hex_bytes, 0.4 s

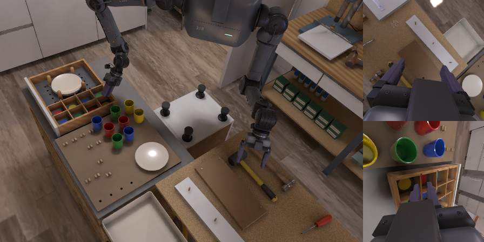R -287 1303 1199, -40 79 -46, -53 -61 -59, 21. L 418 1087 672, -11 87 -49, -98 0 22, 94. Camera 1443, 9 78 62, 99 -11 0

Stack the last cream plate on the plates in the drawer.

CC17BF7DF78E87675EC7F800800800800800800000
